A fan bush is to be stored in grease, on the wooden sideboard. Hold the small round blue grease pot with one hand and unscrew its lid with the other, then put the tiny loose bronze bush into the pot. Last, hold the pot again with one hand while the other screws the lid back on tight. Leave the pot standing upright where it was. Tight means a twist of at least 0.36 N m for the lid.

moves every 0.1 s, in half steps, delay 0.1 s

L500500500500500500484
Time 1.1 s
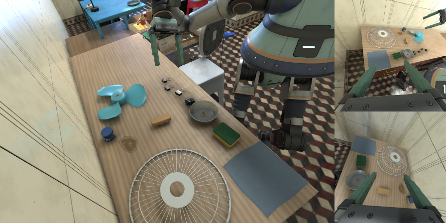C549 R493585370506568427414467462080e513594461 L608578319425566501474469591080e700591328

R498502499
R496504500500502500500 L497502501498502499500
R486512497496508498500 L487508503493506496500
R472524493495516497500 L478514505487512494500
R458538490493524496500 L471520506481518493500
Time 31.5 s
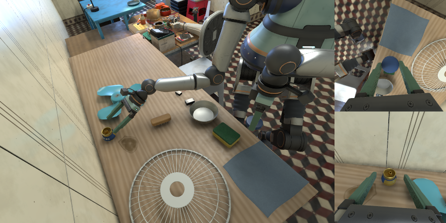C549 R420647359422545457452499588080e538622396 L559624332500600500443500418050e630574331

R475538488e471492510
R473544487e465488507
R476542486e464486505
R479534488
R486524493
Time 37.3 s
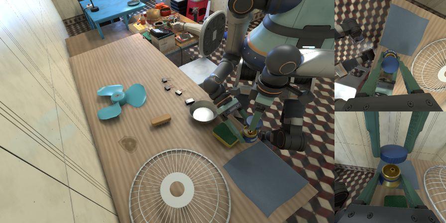C549 R559643329548546425416500446058e566629435 L559624332500600500443500418050e630574331

L500520500
L498532499
L498536499
L498536499
L500530500
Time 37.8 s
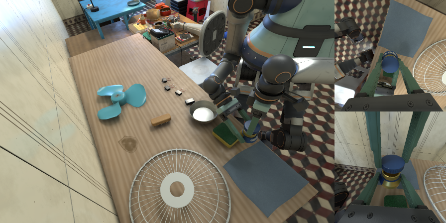C549 R559643329548546425416500446058e566629435 L559632332500600500443500418050e630577332

L500520500
L500512500
L500506500500502500500
L500502500499512502500
L501500498497526501500
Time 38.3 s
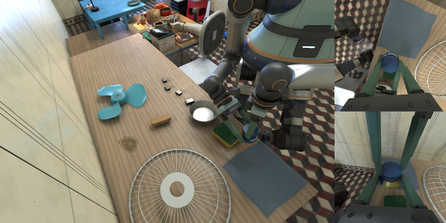C549 R559643329547546425416499446058e567629435 L559635332500600501441501419050e630579333

L499500497497546501500
L498500499499566502500
L498500499499584502500
L498500499498598504500
L498500499498604504500
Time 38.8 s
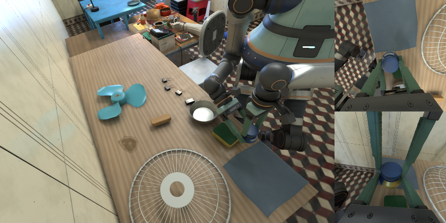C549 R559643329547546425416499446058e567629435 L559635332501600500407501465050e630577332

L500500500498606504500
L498500499500606504500
L498500499500606504500
L498500499500604504500
L500500500498604504500
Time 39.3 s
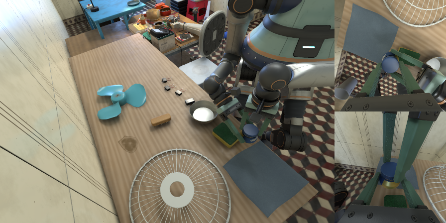C549 R559643329547546425416499446058e567629435 L559636332500600500424500565050e630573331

L500500500499606502500
R500498500499500497500 L500500500499606502500
L500500500499604502500
L500500500499604502500
R500500500 L500500500500604500500e497500501
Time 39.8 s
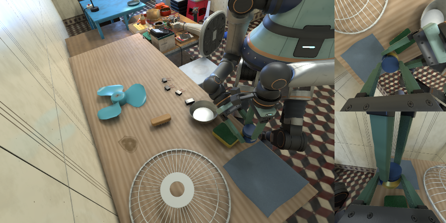C549 R559643329548545425416500446058e567629435 L559636332499600499512501599050e630571330

L500500500500604500500
L500500500500606500500
L501500498500604500500
L500500500500604500500
L501500498498604499500
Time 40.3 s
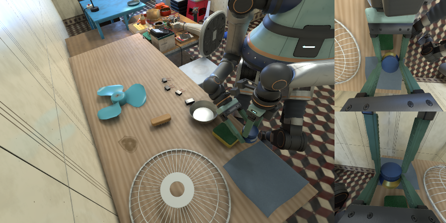C549 R559643329548545425415500447058e567628435 L559636332499600500589500546050e630570330

L500500500497606501500
L500500500497602501500
L500500500498592499500
L498500499498580499500
L501500498498562499500
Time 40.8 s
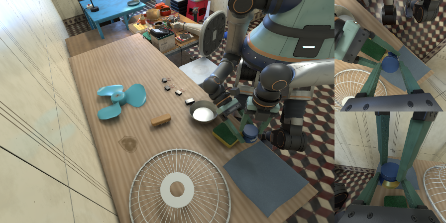C549 R559643329547545424415500447058e567628435 L559636332500600501592500461050e630568330

L501498498497544501500
L501498498497526501500
hold
L500500500500506500500
hold
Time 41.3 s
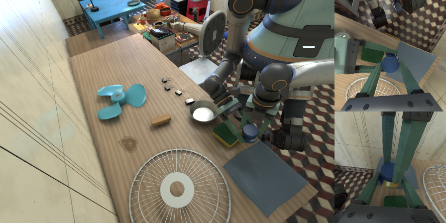C549 R559643329546545423414500448058e568628435 L559636332500600500583500444050e630568329

hold
L498498499498504499514
hold
L500500500
hold
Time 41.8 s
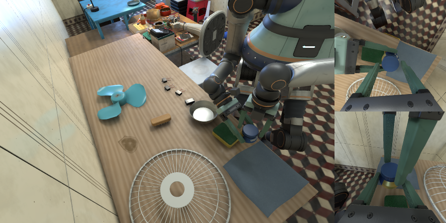C549 R559643329548545425416500446058e567628435 L559636331500600500582500443064e630568330

R500498500500500500500
hold
hold
L500496500
L500490500
R495500502500502500500 L502476501499500502500
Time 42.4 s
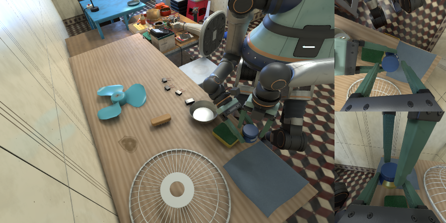C549 R559643329548545425416500446058e566628435 L559635331500600500582500443064e630567329

R486500502500504500500 L504466502498500504500
R462500504500512500500 L505462503496500509500
R435502506500522500500 L507464504493500514516
R411504510500530500500 L512472503490500520500
R394504512500534500500 L515480505489500523500e550498471
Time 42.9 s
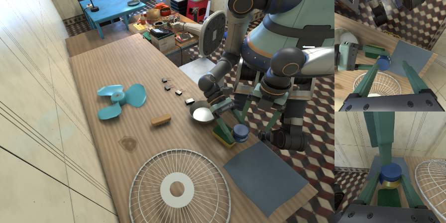C549 R549643330539545420410500457058e566628436 L560627332491600496582505443073e635563325

R388504514500536500500 L516484508489500523500e553504475
R386502515500538500500 L516484508488500525500
R386502515501538503500 L514484507488500525500
R385504517501536503500 L516484508488500525500
R387504516500536500500 L516482508488500525500
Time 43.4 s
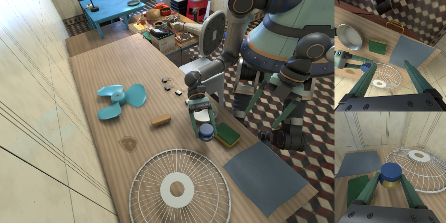C549 R518644335510545411401500489058e564628436 L564622334468594484579517441080e649563319

R385504517500538500500 L517482506488500525500
R385502517500538500500 L514484507489500523500
R385504517502538501500 L514484507487500522500
R387504518502536501500 L514484507488500521500
R388502519500536500500 L513486506492500516500
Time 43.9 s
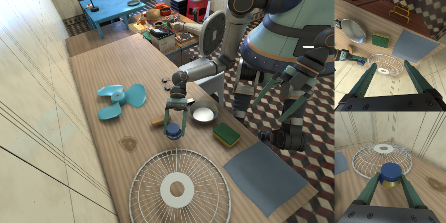C549 R483645340476546414404500527058e558629429 L569617337446580473573528438080e662565316

R387502520500538500500 L507492504495500511500
R387502520500538500500
R389504521502536501500 L500500500
R387504520502536501500 L500500500500500500500
R387502522501538503500
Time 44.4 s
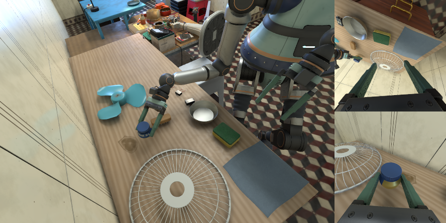C549 R452646346449546427418500558058e548629417 L570615337442577471572531437080e665566315

R389502521501538503500
R388502523500538500500e450482447
R388502523500536500500
R398508521502534501500
R411518519502530501500
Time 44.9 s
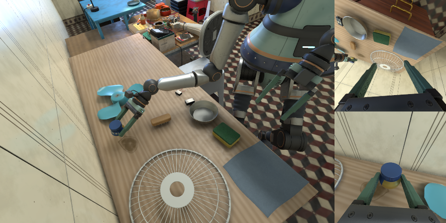C549 R425647352429545446440500580058e538625406 L570615337442577471572531437080e665566315

R437536514500522500500
R462550508500514500500
R485550504
R496540503
R501524503
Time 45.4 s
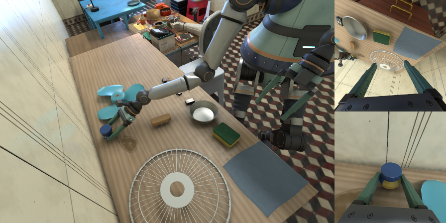C549 R413658354422545457452500588058e528619399 L570615337442577472572531437080e665566315

R502510501500500500522
R500502500
hold
hold
hold
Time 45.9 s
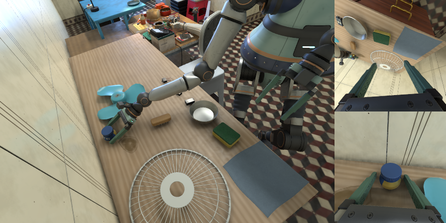C549 R413660354422545457452500588080e527619400 L570615337442577472572531437080e665566315

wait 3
R502498501
R505492503
R514474507
R525456512e538518501
R539438519504500497500e548518488
